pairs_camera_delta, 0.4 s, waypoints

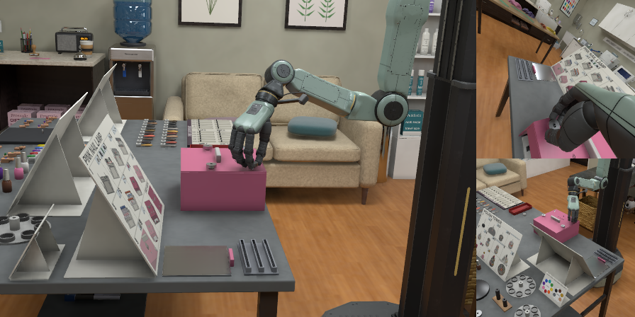R 42 6 1577, -5 96 27, -65 18 -74, 20, tips 21 35 149, 28 74 150, 5 75 151, -16 69 145. Base. Camera 577, 4 -96 -27

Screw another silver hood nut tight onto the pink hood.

position x=-2 y=+0 z=+1 rotation rx=-0.6 ry=+15.3 rz=+4.1 grip=+1 thumb thumb_x=+0 thumb_y=-1 thumb_z=+0 index index_x=+0 index_y=+0 index_z=+0 middle middle_x=+0 middle_y=+1 middle_z=+0 ring ring_x=+0 ring_y=+1 ring_z=+0 | base forward=+0 left=+0 turn_left=+0.0
